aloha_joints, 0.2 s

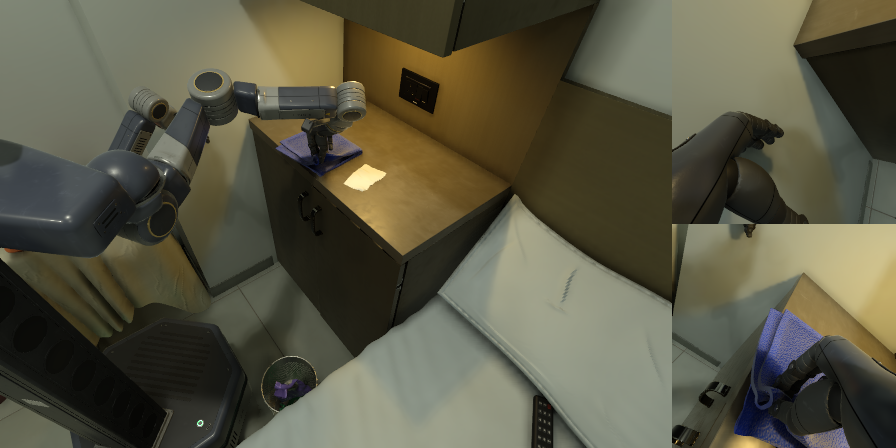R joints 14 106 100 64 -75 -107 -117, 493 -462 838, 1 1 -100, 70 71 2, 1, tips 15 37 125, 22 53 126, 7 52 126, -12 47 122, -28 49 110. L joints -38 53 -1 81 -22 -103 28, 530 -74 799, 0 0 -100, -100 0 0, 96, tips 15 12 123, 21 -106 124, 4 -106 125, -13 -107 122, -28 -104 102. Torso joints 357. Camera -321 -631 1417, 69 10 -72, 14 -99 0
[-0.663, 0.929, -0.022, 1.422, -0.384, -1.800, 0.489, 1.00, 0.015, 0.012, 0.123, 0.021, -0.106, 0.124, 0.004, -0.106, 0.125, -0.013, -0.107, 0.122, -0.028, -0.104, 0.102, 0.236, 1.842, 1.741, 1.122, -1.304, -1.869, -2.039, 0.01, 0.015, 0.037, 0.125, 0.022, 0.053, 0.126, 0.007, 0.052, 0.126, -0.012, 0.047, 0.122, -0.028, 0.049, 0.110, 0.357]

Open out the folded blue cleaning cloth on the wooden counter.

[-0.663, 0.929, -0.022, 1.423, -0.384, -1.801, 0.489, 1.00, 0.015, 0.012, 0.123, 0.021, -0.106, 0.124, 0.004, -0.106, 0.125, -0.013, -0.107, 0.122, -0.028, -0.105, 0.102, 0.257, 1.882, 1.714, 1.065, -1.308, -1.905, -1.982, 0.00, 0.020, 0.076, 0.104, 0.019, 0.031, 0.115, 0.005, 0.040, 0.119, -0.012, 0.047, 0.122, -0.028, 0.049, 0.110, 0.357]
